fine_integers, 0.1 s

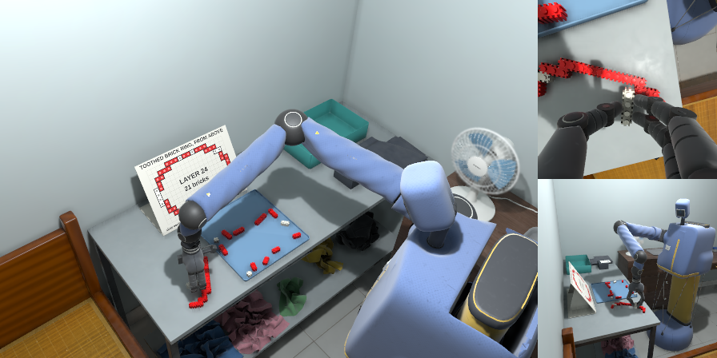R 720 228 835, -2 2 -100, -84 54 3, 15, tips 0 -19 177, 15 19 178, -15 18 179. Base. Camera -61 921 2320, 41 -59 -69, -80 -60 3
71976,22795,83516,14964,-27542,-391,1509,0,-1912,17730,1517,1866,17827,-1517,1829,17861,0,0,0

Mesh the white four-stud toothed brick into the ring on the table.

70307,28112,83209,13505,-28293,-409,15,0,-1499,17607,1517,1565,17742,-1517,1470,17761,3,3,-1
